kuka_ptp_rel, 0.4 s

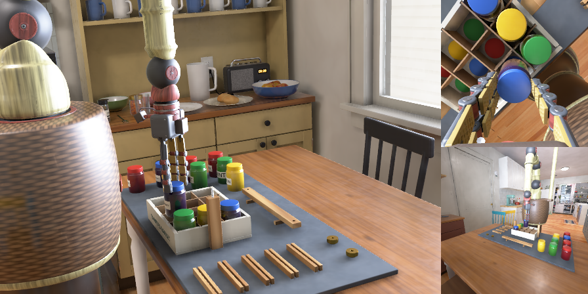R joints -14 11 54 115 -12 1 60, 332 75 169, 0 0 -100, -56 -83 0, 48. Torso joints 405. Camera 224 -1235 608, 17 95 -26, 98 -20 -7

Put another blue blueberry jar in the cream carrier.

PTP_REL {A1 -0.91, A2 -4.75, A3 9.61, A4 -6.72, A5 -6.54, A6 1.71, A7 7.42}
GRIP(44.7)
